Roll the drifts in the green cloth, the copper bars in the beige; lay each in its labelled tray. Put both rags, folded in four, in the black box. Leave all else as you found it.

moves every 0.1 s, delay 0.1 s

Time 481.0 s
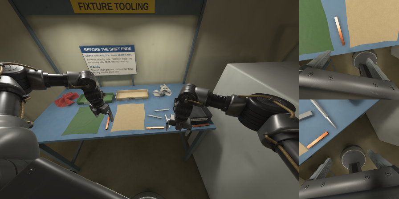C541 R541641336500600500595500469110e590560305 L423636359500600500595500469110e378542327 E518541

hold
E509500
E532501
E564502
E597503
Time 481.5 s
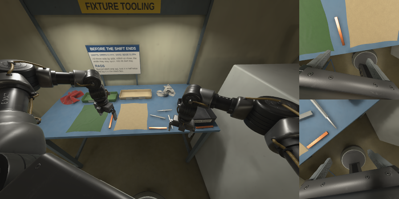C541 R553641331500600500591500458110e598560294 L438636367500600500591500458110e390542340 E525541

E622504
E636505
E637505
E625505
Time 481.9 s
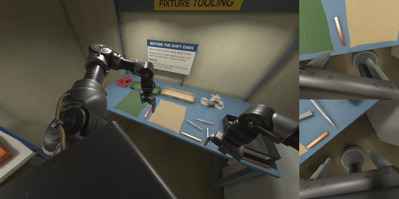C542 R598640288500600500555500417110e617559233 L519635379500600500555500417110e464542381 E556542

E600503
E565502
hold
hold
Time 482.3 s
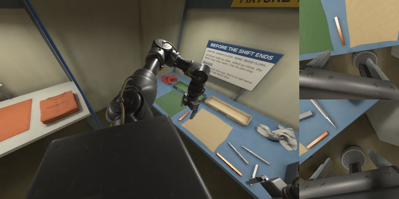C543 R611640251500600500523500403110e611559193 L569635363500600500523500403110e518541385 E576543

hold
hold
hold
hold
L506500490500508500500
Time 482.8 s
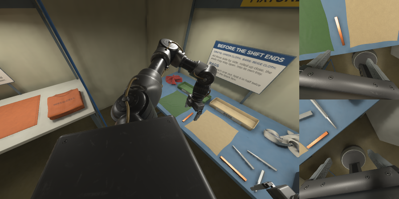C543 R612640249500600500522500402110e610559191 L571635362500600500522500402110e520541384 E577543

L512500480500516500500
L516500474500520500500
L517499474500519500500
R500501499 L516499474500519500500
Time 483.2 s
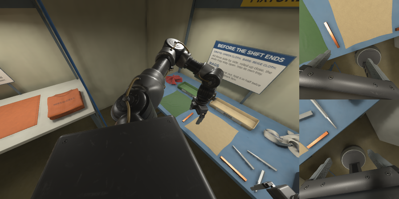C543 R612640249500600500522500402110e610559191 L576635353500600500496500400110e529540381 E577543

L515500476500519500500
L514500476500520500500e524494486
L515499476500519500500
L516499475500519500500
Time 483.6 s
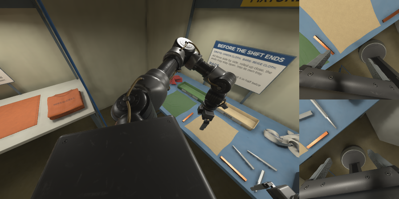C543 R612640249500600500522500402110e610559191 L583634342500600500468500405110e540538374 E577543

L516500475500519500500
L515500475500520500500
L515500475500520500500
L515500476500519500500
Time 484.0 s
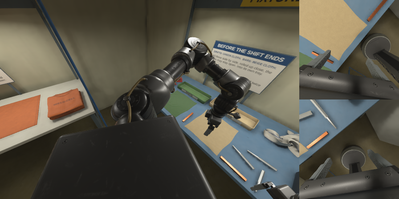C543 R612640249500600500522500402110e610559191 L590634332500600500442500419110e549537367 E577543

L515499476499518500500e520494481
L515499476499519500500e519495481
L515499475500519499500e519497480
L515500475500519499500
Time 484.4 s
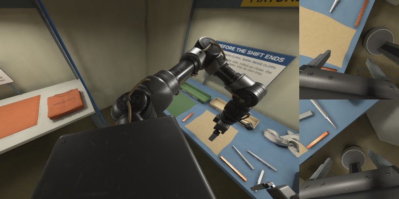C543 R612640249500600500522500402110e610559191 L596634321500600500422500438110e558536359 E577543

L515500476500519500500
L515500476500519500500
L515500475500520500500
L515500475500520500500
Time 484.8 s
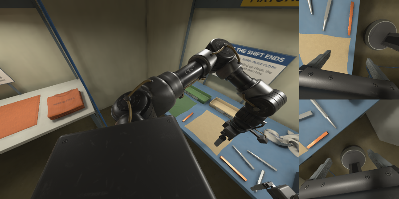C543 R612640249500600500522500402110e610559191 L602634311500600500407500463110e565535350 E577543

L515499475500519500500
L515499476500519500500
L515500476500519500500e514495474
L515500476500519499500
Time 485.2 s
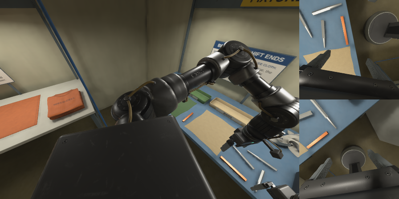C543 R612640249500600500522500402110e610559191 L609633301499600500400499490110e572534339 E577543

L515499477500518499500
L509500485500511500500
L503500495500504500500
hold
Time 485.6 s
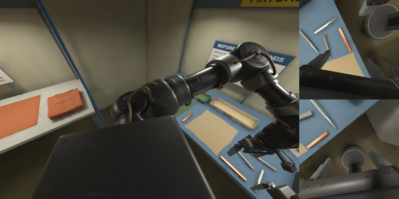C543 R612640249500600500522500402110e610559191 L613633294500600500400500508110e575534333 E577543

L499500501
hold
hold
B500500502
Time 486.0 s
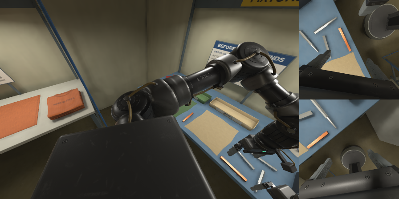C543 R612640249500600500522500402110e610559191 L613633294500600500400500508110e575534332 E577543

B500500508
B500500517
B500500526
R499500502 L499501502 B500500534
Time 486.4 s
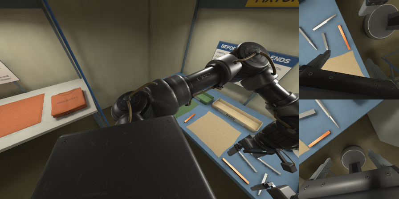C543 R612640249500600500522500402110e610559191 L613633294500600500400500508110e575534333 E577543

B500500542
L499500501 B500500549
R500500501 L499500501 B500500555
B500500561
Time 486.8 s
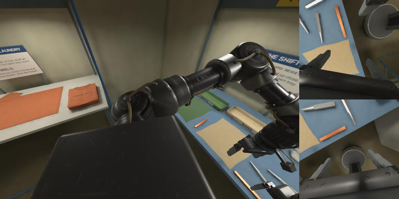C543 R612640249500600500522500402110e610559191 L613633295500600500400500508110e575534333 E577543

R499500501 B500500567
B500500572
L499500501 B500500575
B500500578
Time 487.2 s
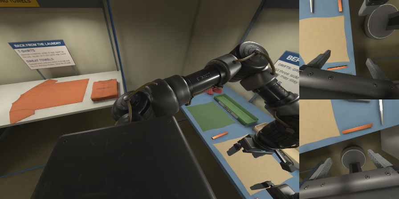C543 R612640249500600500522500402110e610559191 L613633295500600500400500508110e575534333 E577543

B500500581
B500500582
L500500500500499500500 B500500581
B500500580
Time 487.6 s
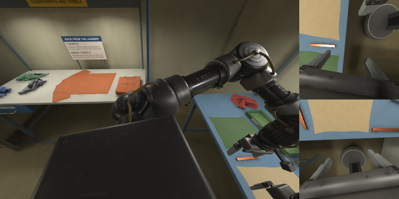C543 R612640249500600500522500402110e610559191 L613633295500600500400500507110e575534333 E577543

L499500499500500500500 B500500579
B500500577
B500500573
L500500500 B500500567
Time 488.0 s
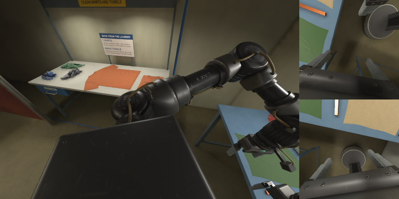C543 R612640249500600500522500402110e610559191 L613633295500600500400500507110e575534333 E577543

B500500563
B500500556
B500500549
B500500543
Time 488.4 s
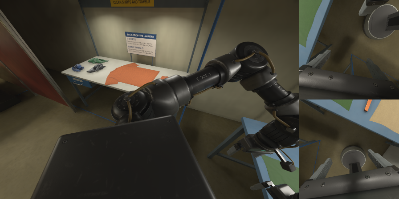C543 R612640249500600500522500402110e610559191 L613633295500600500400500507110e575534333 E577543

L500500499 B500500535
B500500526
R500501498 L501500498 B500500517
B500500509
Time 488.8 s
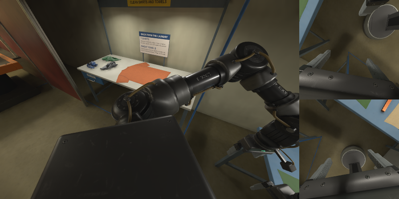C543 R612640249500600500522500402110e610559191 L613633294500600500400500507110e575534332 E577543

B503500502
R501500499 B510500499
B520500499
B530500500
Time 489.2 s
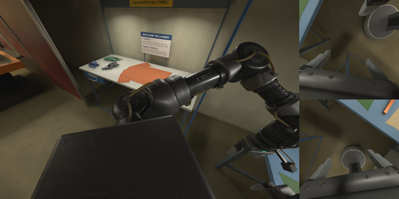C543 R612640249500600500522500402110e612559191 L614633295500600500400500507110e576534333 E577543

B539500500
B546500500
B553500500
L500501499 B558500500
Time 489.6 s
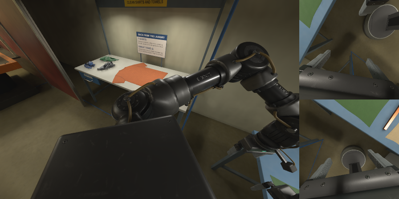C543 R612640249500600500522500402110e610559191 L613633294500600500400500507110e575534333 E577543

B562500500
B564500500
B564500500
B563500500
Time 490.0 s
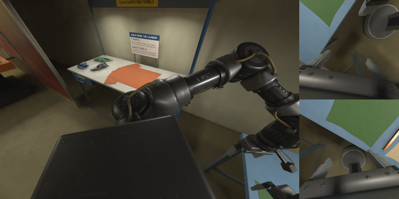C543 R612640249500600500522500402110e610559191 L613633294500600500400500507110e575534332 E577543

B561500500
B556500501
B550500501
B543500500
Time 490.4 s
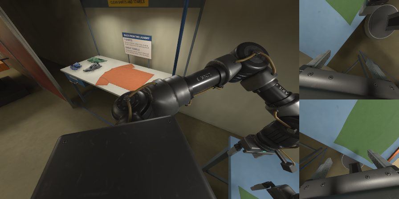C543 R612640249500600500522500402110e610559191 L613633294500600500400500507110e574534332 E577543

B534500500
R497499499 B525500500
B515500500
B505500498
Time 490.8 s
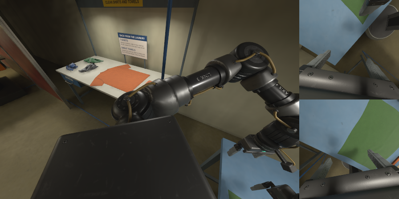C543 R611640249499600500522500402110e609559191 L612634294499600500400499507110e574534332 E577543

B500500490
B500500476
R500500498 L500500498 B500500460
L503501497500501500500 B500500447
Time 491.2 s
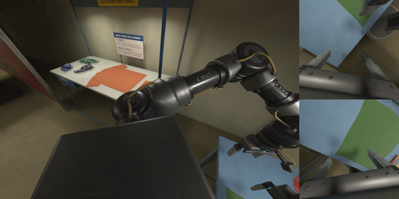C543 R612640249500600500522500402110e611559190 L613633294500600500400500507110e576534332 E577543

R503502497 L503501497 B500500437
B500500431
B500500430
B500500433
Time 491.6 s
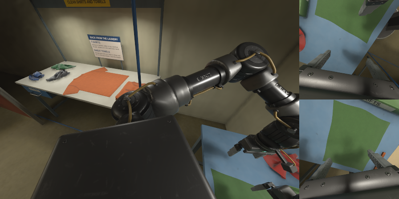C543 R612640249500600500522500402110e610559191 L613633294500600500400500508110e575534333 E577543

B500500438
B500500448
B500500461
R499500501 B500500477
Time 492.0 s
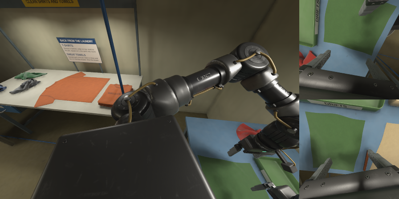C543 R612640249500600500522500402110e610559191 L613633294500600500400500508110e575534333 E577543

L498500502
R498500503 L498500503
hold
hold
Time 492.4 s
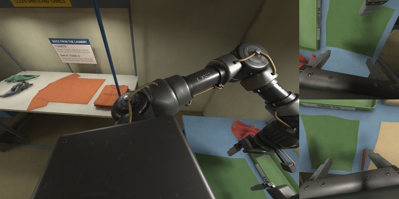C543 R612640249500600500522500402110e611559191 L613633294500600500400500508110e575534332 E577543

hold
hold
hold
hold
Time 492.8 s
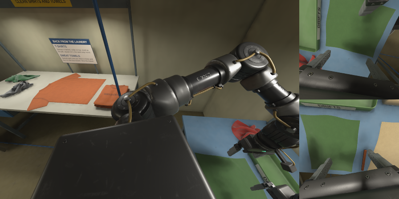C543 R612640249500600500522500402110e610559191 L613633294500600500400500508110e575534333 E577543

hold
E492501
E473504
E446508
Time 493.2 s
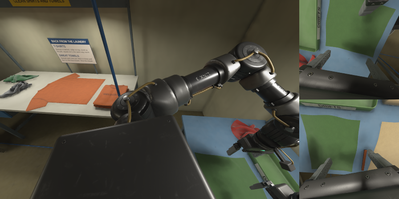C543 R611640253500600500525500403110e612559195 L611633298500600500400500505110e571534335 E575543

E416512
E388516
E365519
E347522
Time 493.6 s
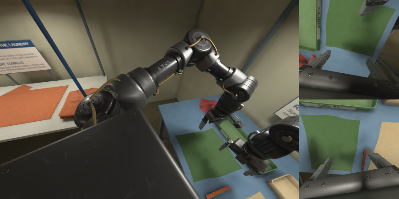C547 R591639298500600500563500423110e616558246 L572632339500600500407500462110e521533357 E551547

E338523
E335524
E339523
E351521
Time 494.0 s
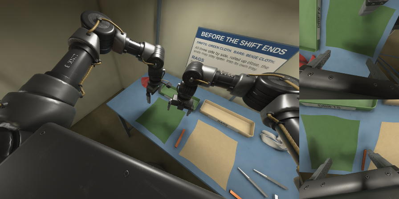C552 R525637343500600500598500483110e579556320 L484630362500600500454500411110e434531342 E510553

E371518
E395515
E424511
E455507
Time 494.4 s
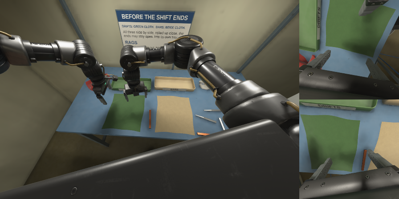C556 R469636344500600500595500532110e527555348 L424629340500600500502500400110e390530298 E481557

hold
hold
hold
hold
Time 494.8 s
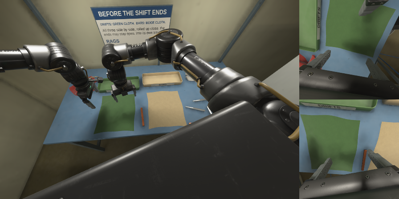C557 R461636341500600500592500539110e518554350 L416629334500600500510500400110e385529290 E477557

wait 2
R520502499500496500495e516495508 L494501494500500500494
R540504498500491500489e535486514 L488502489500500500487
R549505498500489500500e540479515 L485502487e492499494
R550505497500489500490e538475512 L486502487500500500494e485501489
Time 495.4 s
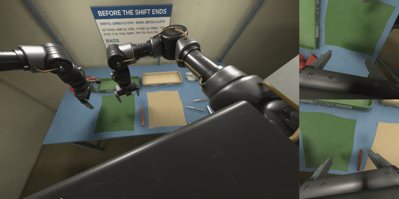C557 R472637341500600500589500547099e530550355 L413629331500600500510500400097e382529287 E477557

R550505497499489500500e539484510 L485504486e483504487
R548504497499489500495e542493508 L484503486500500500493e484501487
R548505497500489500500 L484503486e487499488
R548505498500489500495 L485502487500500500494e487500488
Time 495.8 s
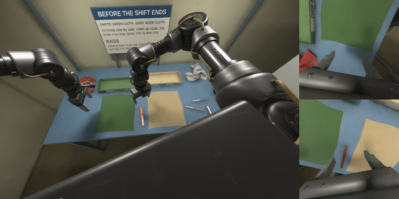C557 R492639340500600500580500560088e547545358 L406630326500600500510500400084e375529282 E477557

R549505498500490499500 L486502487e487501488
R548505497500490499494 L485503487500500500494e488500488
R548506497500489500500 L484504487
R548505498500489500495 L484503487500500500493
